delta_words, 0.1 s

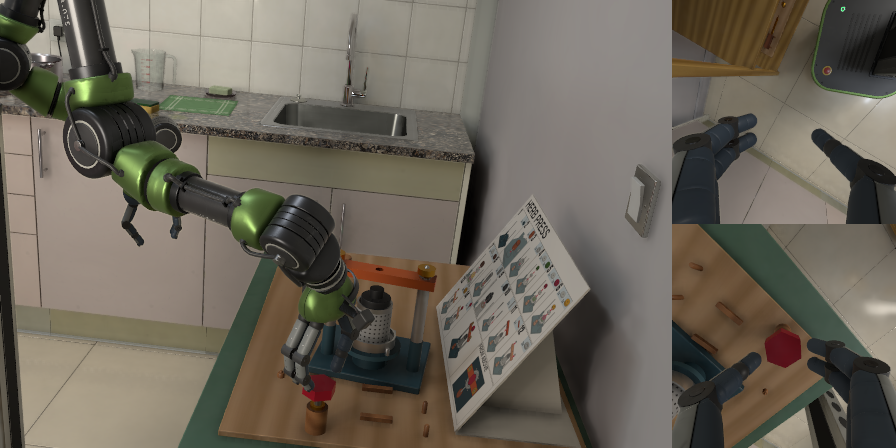R 28 569 917, -1 100 -2, -70 -2 -71, 50, tips 0 -34 146, 12 33 146, -12 33 146. L -353 657 1578, 23 97 8, -92 25 -30, 59, tips 0 39 145, 12 -37 146, -12 -37 146. Base. Camera 1500, 3 35 94, 100 -9 0

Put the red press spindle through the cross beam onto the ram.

R down 17 tipaway 0 open 1t500500500i500500500m500500500 L right 0 tipaway 0 open 1t500500500i500500500m500500500 B500500500
